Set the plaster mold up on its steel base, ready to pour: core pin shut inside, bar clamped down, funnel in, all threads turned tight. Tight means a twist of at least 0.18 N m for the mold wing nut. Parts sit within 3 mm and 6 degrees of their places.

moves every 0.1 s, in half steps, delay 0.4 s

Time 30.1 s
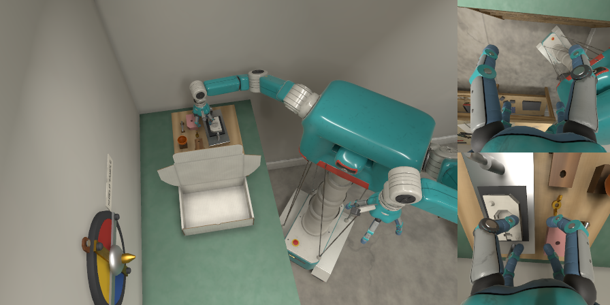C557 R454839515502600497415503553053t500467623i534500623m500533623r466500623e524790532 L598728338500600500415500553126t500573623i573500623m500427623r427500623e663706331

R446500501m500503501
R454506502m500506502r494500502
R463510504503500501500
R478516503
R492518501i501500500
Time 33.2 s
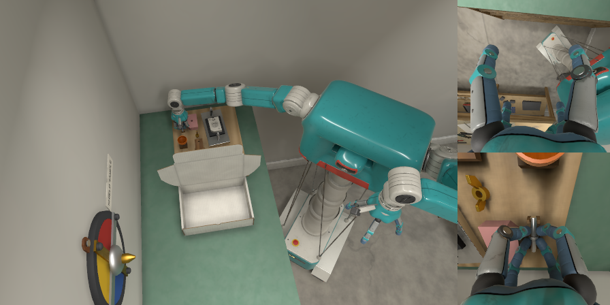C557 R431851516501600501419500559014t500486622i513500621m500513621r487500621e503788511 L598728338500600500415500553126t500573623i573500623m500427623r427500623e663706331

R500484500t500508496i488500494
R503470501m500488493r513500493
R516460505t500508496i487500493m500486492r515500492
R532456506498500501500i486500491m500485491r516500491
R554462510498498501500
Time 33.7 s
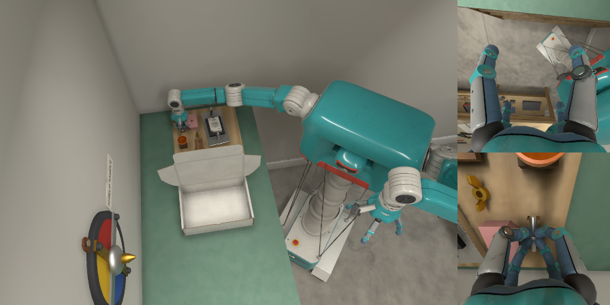C557 R431850515501600501419500559009t500488621i511500621m500511621r489500621e503788511 L598728338500600500415500553126t500573623i573500623m500427623r427500623e663706331

R573470512498496501500
R590476513500494500500
R595478515500494500500
R593480514497494499500
R586482512
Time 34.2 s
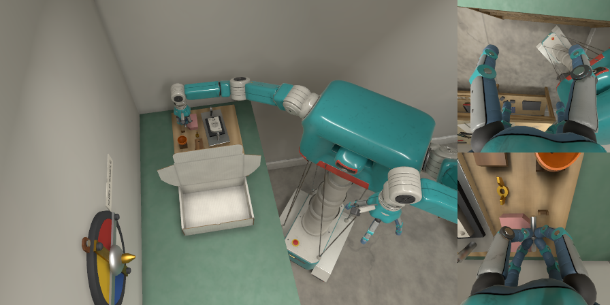C557 R440841517500600500419500558008t500489621i511500621m500511621r489500621e515788525 L598728338500600500415500553126t500573623i573500623m500427623r427500623e663706331

R575488509500496500500
R563494507500496500500
R544506505
R525516505
R509512503
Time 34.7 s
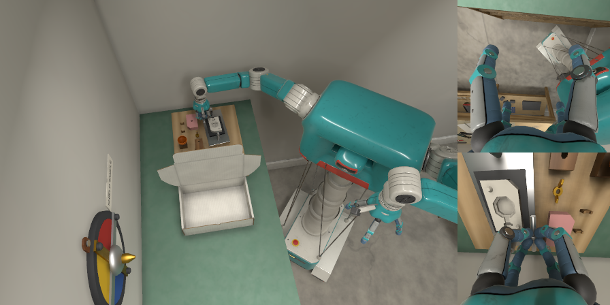C557 R466837520500600500416500554008t500489621i511500621m500511621r489500621e536790539 L598728338500600500415500553126t500573623i573500623m500427623r427500623e663706331

R503504501
hold
hold
hold
R501506502
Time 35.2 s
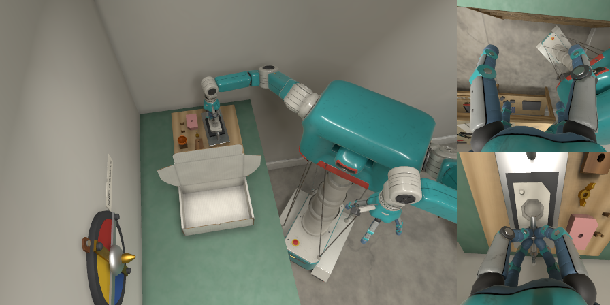C557 R472839521500600500415500553008t500489621i511500621m500511621r489500621e543791541 L598728338500600500415500553126t500573623i573500623m500427623r427500623e663706331

R501514504t500507496i486501491r516501490
R501516502
R500514500
R500512500
R501510502
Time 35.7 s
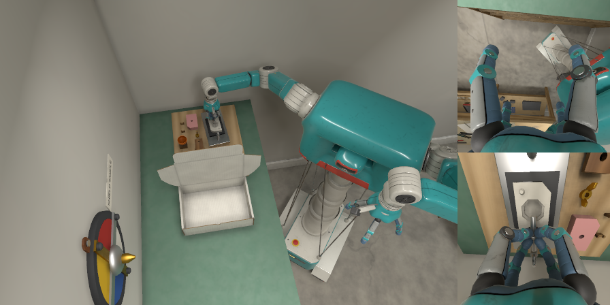C557 R473841522500600500415501553008t500489621i511500621m500511621r489500621e543792541 L598728338500600500415500553126t500573623i573500623m500427623r427500623e663706331

R503510501i485501491r516501490
R503510501i485501491r516501490
R500506500t500506497i486501491r516501490
Ri486501491r516501490
R500502500497500499500i486501491r516501490
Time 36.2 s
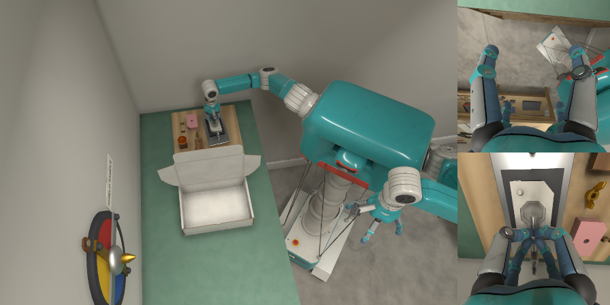C557 R473845522500600500415501553008t500489621i511500621m500511621r489500621e543793540 L598728338500600500415500553126t500573623i573500623m500427623r427500623e663706331

Ri486502491r516502490
Ri486502491m499485491r516502490
Rt500505498i489501494m500488494r513501493
R500500500t500502499i496500498m500496498r504500498
R500498500t500499500i501500500m500501500r499500500
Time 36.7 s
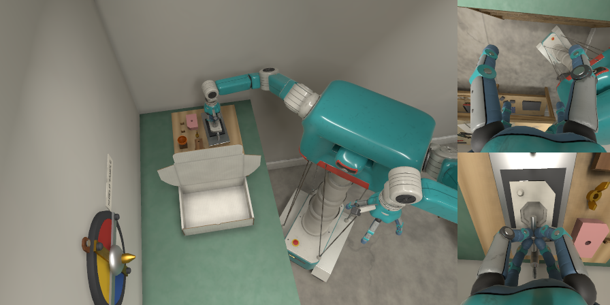C557 R473845522501600499415501553008t500489621i511500621m500511621r489500621e543794540 L599728338500600500415500553126t500573623i573500623m500427623r427500623e663706331

Rt500498500i502500500m500502500r498500500
R501498502t500497500i503500500m500504500r497500500
Rt500495500i505500500m500505500r496500500
Rt500497500m500504500r496500500
Rt500498500
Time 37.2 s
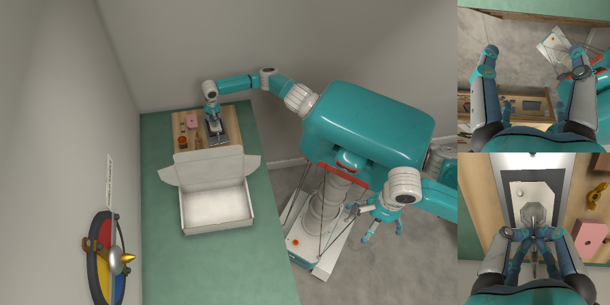C557 R473845522501600499415501553011t500488621i512500621m500512621r488500621e543794540 L598728338500600500415500553126t500573623i573500623m500427623r427500623e663706331

hold
R500496500t500496501i505500501m500505501r495500501
R500488500t500486501i514500501m500514501r486500501
R500480500t500477502i523500502m500523502r477500502
R500474500t500472501i528500501m500528501r472500501
R500472500t500473501i528500501m500528501r472500501
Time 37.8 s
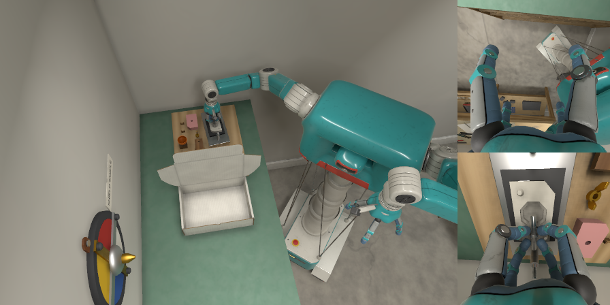C557 R473845522501600499415501553021t500483621i517500622m500517621r483500621e543794540 L598728338500600500415500553126t500573623i573500623m500427623r427500623e663706331

R500468500500502500500t500482500i520500500r480500500
R498464501e494480508
R494462502i505500499
R488462502500502500500
R474470504
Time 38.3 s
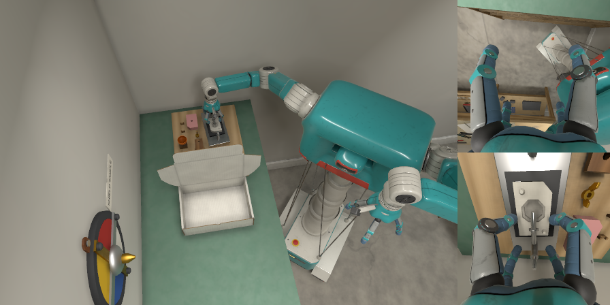C557 R473840522501600499415501553085t500450624i548500624m500548624r452500624e543791541 L598728338500600500415500553126t500573623i573500623m500427623r427500623e663706331

R462480506500504500500
R454496507
R450508508503502501500
R450514508503502501500
R452516507500504500500
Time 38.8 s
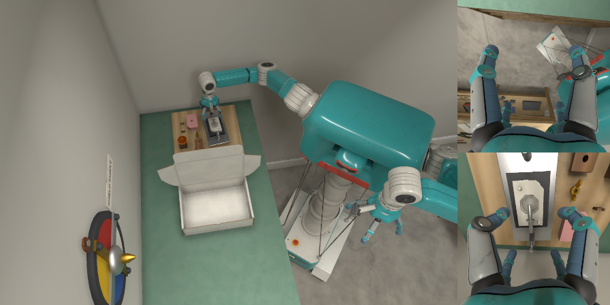C557 R468831522501600499416501555097t500445623i556500623m500555624r445500623e537786541 L598728338500600500415500553126t500573623i573500623m500427623r427500623e663706331

R454518507500504500500
R458518507
R464516505503502501500
R466514505
R470516506
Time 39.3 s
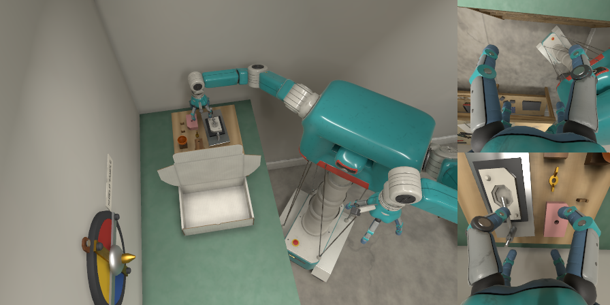C557 R454835524501600500418501558097t500445623i556500623m500555624r445500623e526786535 L598728338500600500415500553126t500573623i573500623m500427623r427500623e663706331

R474518504500502500500
R482518504
R488516502
R494516502
R501514502
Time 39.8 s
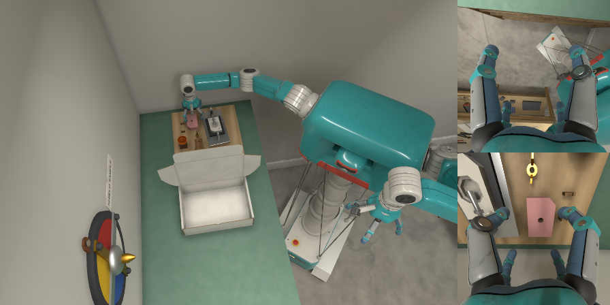C557 R445840526501600500419500559097t500445623i556500623m500555624r445500623e517786529 L598728338500600500415500553126t500573623i573500623m500427623r427500623e663706331

R502508499
R500502500
hold
hold
hold
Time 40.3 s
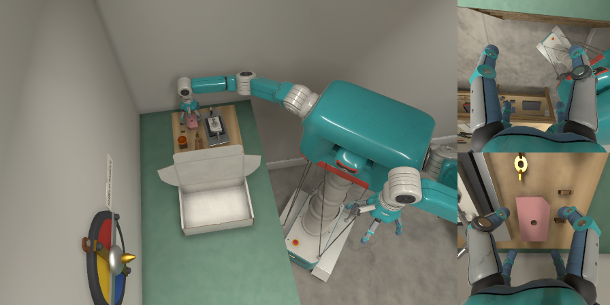C557 R443844526501600501419500559097t500445623i556500623m500555624r445500623e516787527 L598728338500600500415500553126t500573623i573500623m500427623r427500623e663706331

R501508497t500504500i496500500m500497500r503500500
R500520494500498500500t500508500i490500500m500491500r509500500
R501528496t500503500i497500500m500498500r502500500
R500530500500498500500t500508500i489500500m500490500r511500500
R500528500t500501500i498500500m500498500r503500500
R503520501t500498500
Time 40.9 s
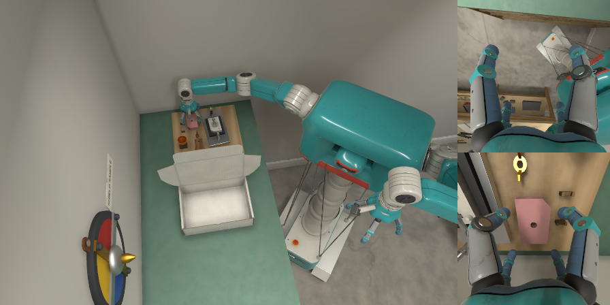C557 R443847525501600501419500558087t500450623i550500623m500550624r449500623e516788526 L598728338500600500415500553126t500573623i573500623m500427623r427500623e663706331

R503510501t500507499i484500498m500485498r515500498
Rt500519497i469500493m500469493r530500493
R500500500t500521497i468500492m500468492r532500492
Rt500530493i458500484m500457484r544500484
Rt500530492i457500483m500456483r545500483
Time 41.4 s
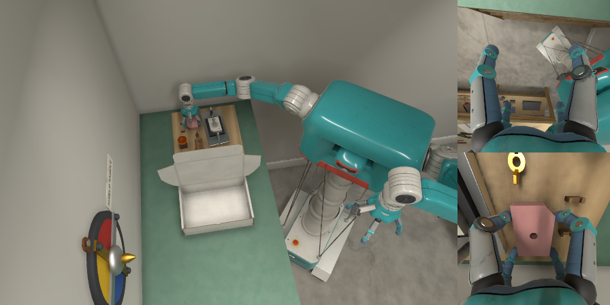C557 R443853525501600501419500558082t500451623i546500623m500547623r453500623e515791524 L598728338500600500415500553126t500573623i573500623m500427623r427500623e663706331

Rt500528493i459500484m500458484r543500484
Rt500526494i462500486m500461486r540500486
Rt500524495i464500488m500463488r537500488
Rt500522495i466500489m500465489r535500489
Rt500521496i467500490m499466490r534500490
R501490502i468500491m499467491r533500491
R501476502t500521496m499467491
R500458500
R502446499
R514438498500498500500
R531432492500496500500
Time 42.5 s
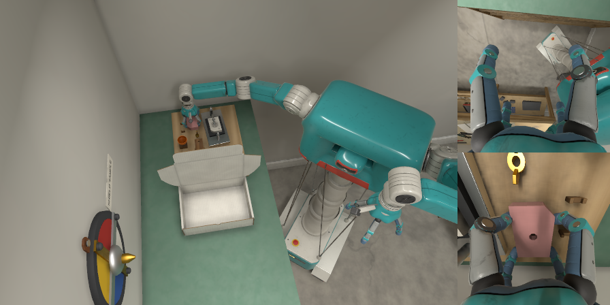C557 R443852525501600501419500558077t500454623i543500623m500544623r455500623e515790525 L598728338500600500415500553126t500573623i573500623m500427623r427500623e663706331

R554440484498496501500
R579460478498496501500
R591476475499496498500
R588484473499496498500i468500490m499467490
R576496475m499467490
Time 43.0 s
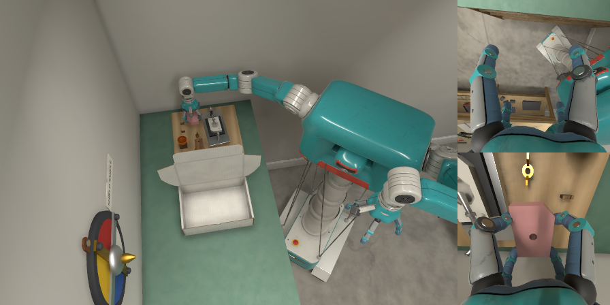C557 R449836523500600500417500556077t500454623i543500623m500544623r455500623e522786533 L598728338500600500415500553126t500573623i573500623m500427623r427500623e663706331

R565510481500498500500m499467490
R544520488m499467490
R521528493499498498500m498467490
R506524498m498467490
R500512500m498467490
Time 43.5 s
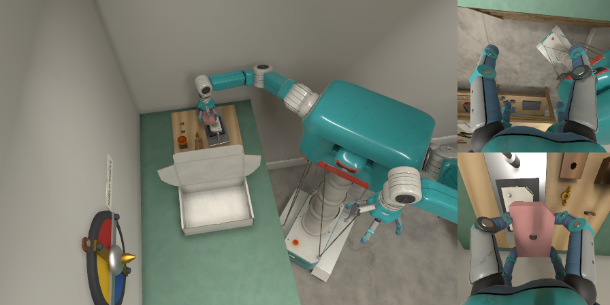C557 R470834517500600500416500554077t500454623i543500623m500544623r455500623e540790540 L598728338500600500415500553126t500573623i573500623m500427623r427500623e663706331

Rm498467490
Rm498467490
Rm498467490
Rm498467490
Rm498467490
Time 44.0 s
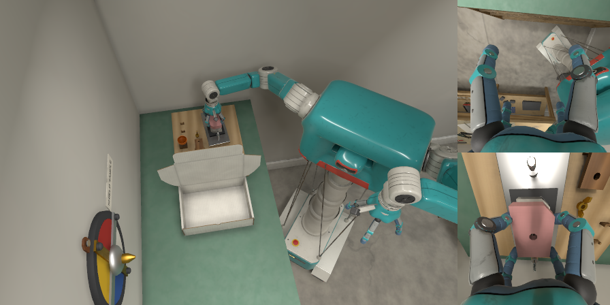C557 R474839516501600500415501553077t500454623i543500623m500544623r455500623e542792540 L598728338500600500415500553126t500573623i573500623m500427623r427500623e663706331

Rm498467490
Rm498467490
R500500500m498467490
R500508500m498467490
R500512500m498467490
R500510500m498467490e498498501
R498508501m497467490
R501510502m497467490
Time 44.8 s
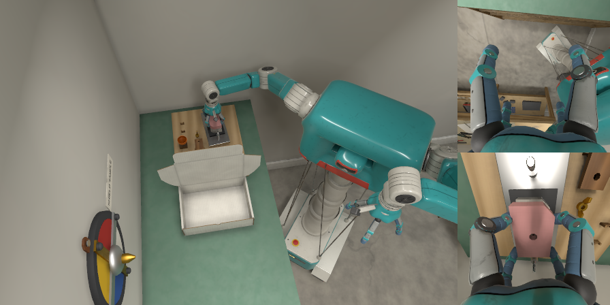C557 R474841516501600500415501553077t500454623i543500623m500544623r455500623e542792540 L598728338500600500415500553126t500573623i573500623m500427623r427500623e663706331

R500510500m497467490
Rm497467490
Rm497467491
R500500500m497467490
Rm497467490
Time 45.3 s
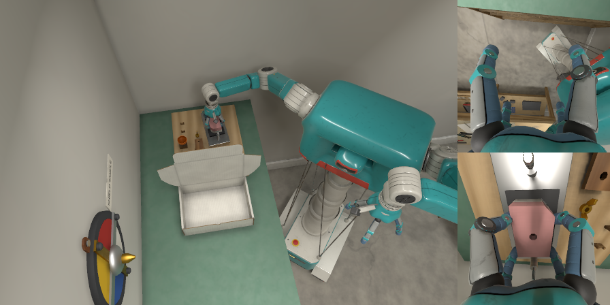C557 R474844516501600500415501553077t500454623i543500623m500544623r455500623e542793540 L598728338500600500415500553126t500573623i573500623m500427623r427500623e663706331

Rt500511499i483500497m498483497r518500497
Rt500499500i499500500m500500501r500500501
R500498500t500499500i501500500m500501500r499500500
Rt500498500i502500500m500502500r498500500
Rt500497500i503500500m500503500r497500500
Rt500493500i509500500m500508500r493500500
Rt500493500i510500500m500508500r493500500
Rt500496500i507500500m500505500
Rt500501500i502500500r498500500
R501488502t500502500
R501470502r501500500
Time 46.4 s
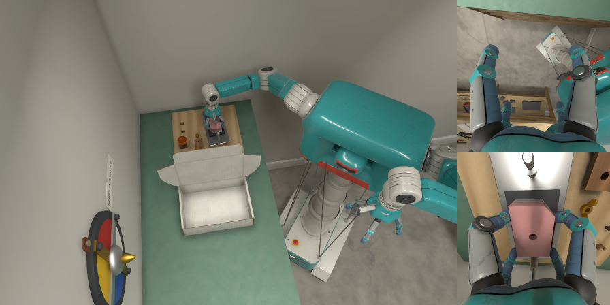C557 R474844516501600500415501553091t500447623i550500623m500551623r449500623e542793540 L598728338500600500415500553126t500573623i573500623m500427623r427500623e663706331

R499454496500490500500t500506500i495500500m500496500r505500500
R494446489500478500500t500505500
R485450473500462500500i495500500m500496500r505500500
R473468450499450498500i495500500m500495500r505500500
R465488432499440498500t500501500i496500500
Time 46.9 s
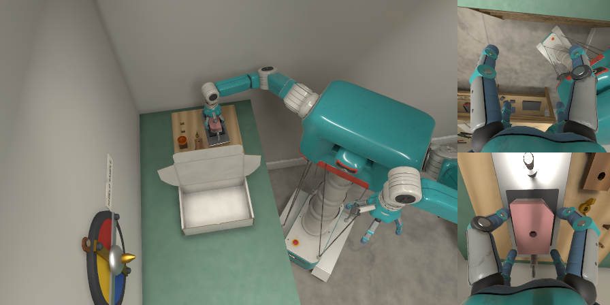C557 R474838515501600500414501550093t500447623i553500623m500554623r447500623e541791541 L598728338500600500415500553126t500573623i573500623m500427623r427500623e663706331

R461502426500434500500t500497500i499500500m500499500r501500500
R462510428498432501500t500508500i486500499m500486499r514500499
R465512432498434501500t500502500i499500500m500498500r501500500
R465512432498434501500t500508500i489500499m500489499r511500499
R464512430500432500500t500499500i505500500m500504500r495500500
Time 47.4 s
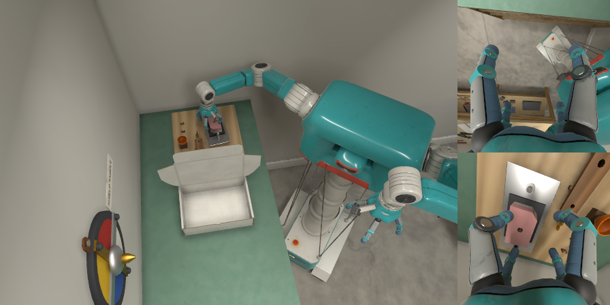C557 R466832501501600501400501504084t500451623i547500623m500548623r453500623e529785537 L598728338500600500415500553126t500573623i573500623m500427623r427500623e663706331

R462512430500434500500t500499500m500504500
R462514430498438501500
R466516435498446501500
R473516444500458500500
R481520460500472500500
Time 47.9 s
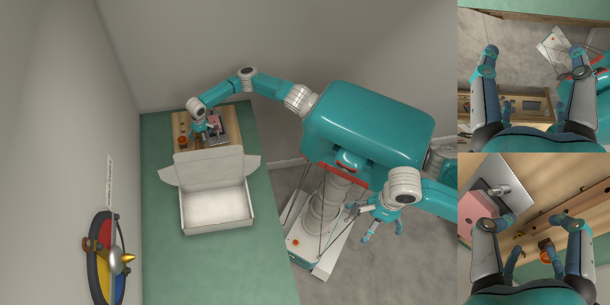C557 R457835484501600502414502450072t500456623i541500623m500541623r459500623e513783527 L598728338500600500415500553126t500573623i573500623m500427623r427500623e663706331

R489526478498486501500
R498522492
R499510498
R500502500500500500500
hold
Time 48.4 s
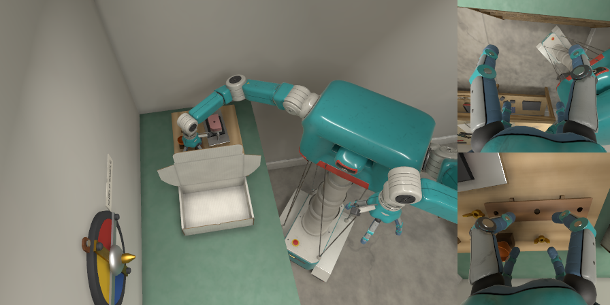C557 R449842470501600502440502420078t500454623i545500623m500545623r454500623e505785516 L598728338500600500415500553126t500573623i573500623m500427623r427500623e663706331

hold
hold
hold
hold
R514498504t500503500i496500500m500496500r504500500
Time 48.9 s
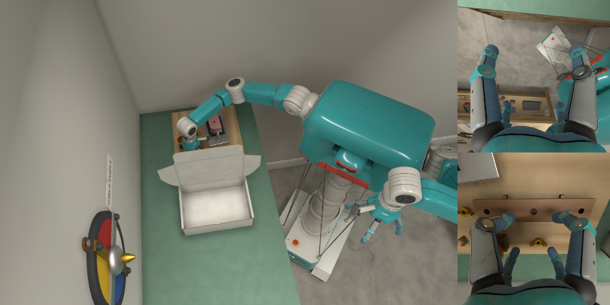C557 R449843469501600502440502420078t500454623i545500623m500545623r454500623e505786515 L598728338500600500415500553126t500573623i573500623m500427623r427500623e663706331

R525500506t500510498i485500498m500486498r514500498
R533506506t500504500i495500500m500495500r505500500
R535512505498498501500t500499500i501500500m500501500r499500500
R527520504t500496501i506500501
R514528504t500503500i499500500m500499500r502500500
R505528503t500508499i488500498m500488498r512500498
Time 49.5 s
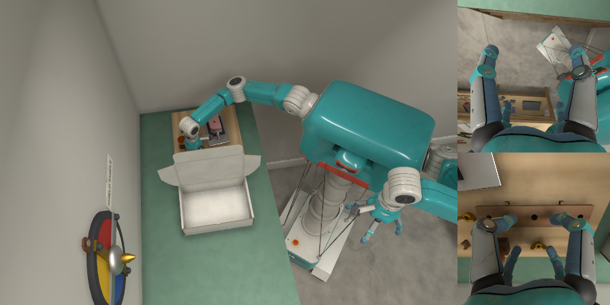C557 R455845470501600501440501420064t500460623i537500622m500537623r462500622e507786518 L598728338500600500415500553126t500573623i573500623m500427623r427500623e663706331

R501520502t500503500i497500500m500497500r503500500
R500508500t500508499i490500499m500490499r510500499
Rt500500501i502500501m500502501r498500501
Rm500502501r498500501
Rt500506499i492500499m500492499r507500499
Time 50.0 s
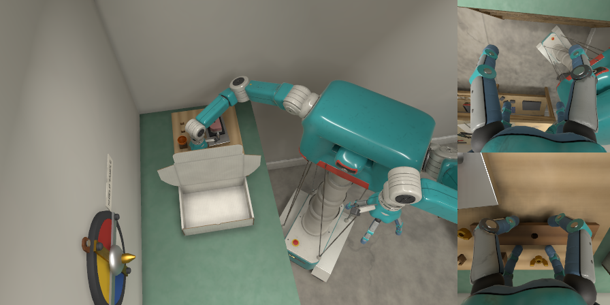C557 R457851471500600501441501419060t500463623i536500622m500536622r464500622e510789520 L598728338500600500415500553126t500573623i573500623m500427623r427500623e663706331

Rt500521493i471500489m500471489r529500489
Rt500533485i456500476m500455475r545500475
Rt500533483i455500472m500455471r545500471
Rt500529486i459500477m500459477r541500477
Rt500526488i463500481m500462480r538500480
